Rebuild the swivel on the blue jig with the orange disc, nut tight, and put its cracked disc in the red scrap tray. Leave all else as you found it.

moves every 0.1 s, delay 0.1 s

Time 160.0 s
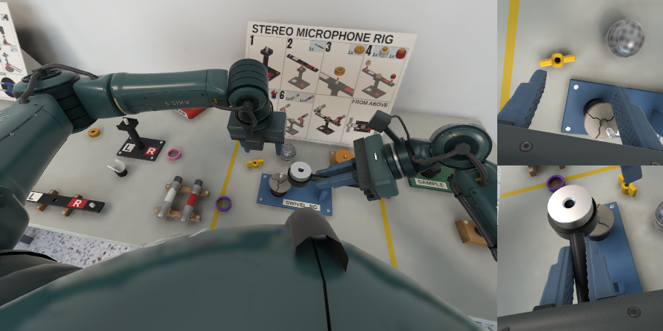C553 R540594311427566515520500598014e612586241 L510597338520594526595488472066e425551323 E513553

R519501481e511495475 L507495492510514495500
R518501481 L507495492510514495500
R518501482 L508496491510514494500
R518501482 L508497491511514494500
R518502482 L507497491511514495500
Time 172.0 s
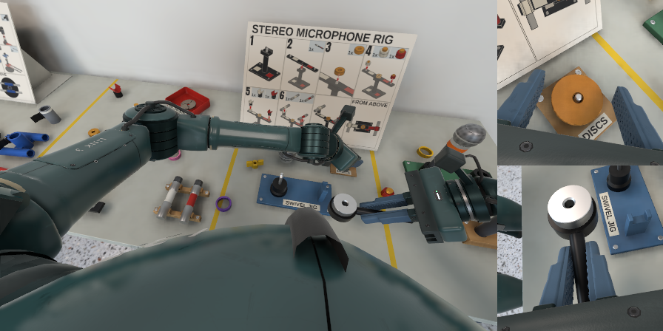C553 R556595295427566515519500598014e621577218 L569613348567563540551500414066e459566320 E513553

L499507500
hold
L500500500
L500500500500500500460
L500500500500500500460
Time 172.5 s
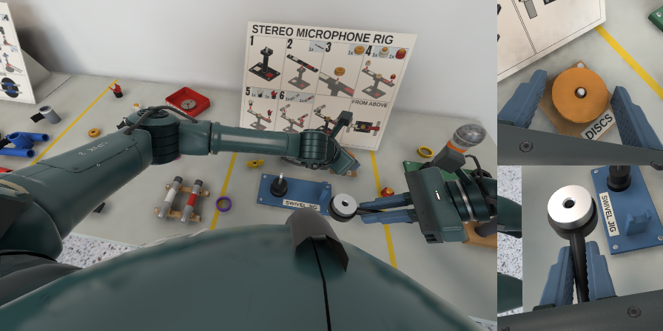C553 R556595295427566515519500598014e621577218 L569615348567563540551500414057e459567319 E513553

L500500500500500500460
L500500500500500500490
L500500500500500500490
L500500500500500500490
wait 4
L500491500
L499481500
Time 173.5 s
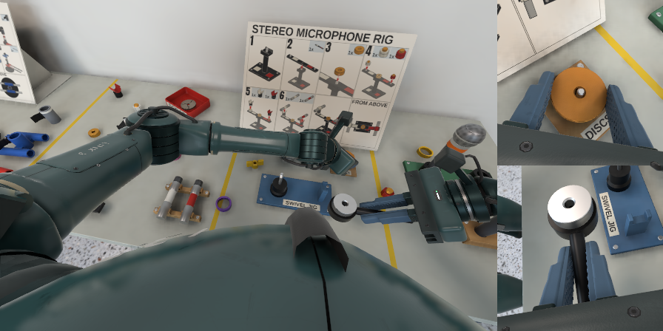C553 R556595295427566515519500598014e621577218 L569613348567563540551500414052e459566320 E513553

L493471497
L485467493
L473472487e470487508
L463482482500501500500e461490506
L457488479
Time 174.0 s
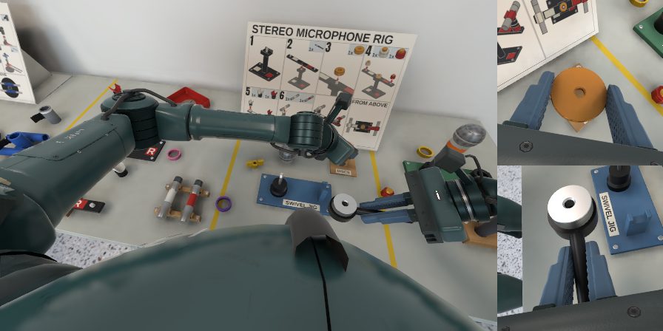C553 R556595295426566515519500598014e621577218 L558599343567563540551501414052e447560324 E513553

L456489478
L456489478499501500500
L457489478
L457489479e458491492
L457491479
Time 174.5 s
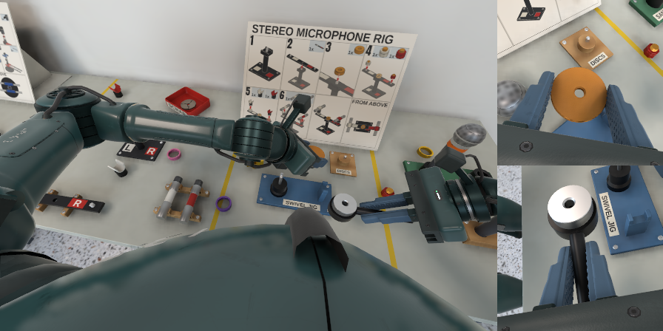C553 R556595295426566515519500598014e621577218 L537594332568563539550500413052e428559322 E513553

L461499481500501500500
L468508484
L481515490
L493516496
L499511499
